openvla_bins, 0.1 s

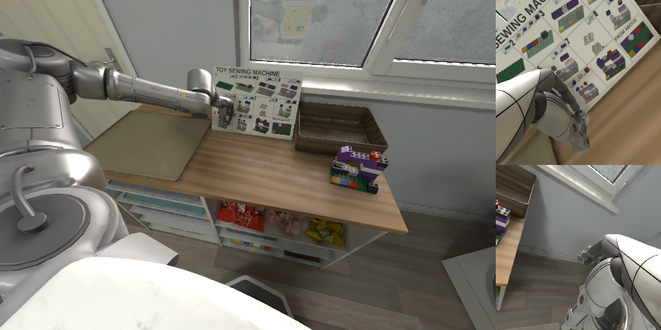R 596 112 282, 0 67 74, 63 -58 52, 104, tips 9 -10 133, 25 112 135, 7 113 135, -11 113 131. L -92 -189 743, 0 66 75, -43 68 -60, 13, tips 16 -31 123, 18 -71 124, 7 -49 68, -11 -46 61. Base. Head 24 48. Camera 534, 0 -67 -74

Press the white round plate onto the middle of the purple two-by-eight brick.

128 128 128 128 128 128 255 128 128 128 128 128 128 128 128 128 128 128 128 145 129 119 128 128 128 0 128 128 128 128 128 128 128 128 128 128 128 128 128 128 128 128 128
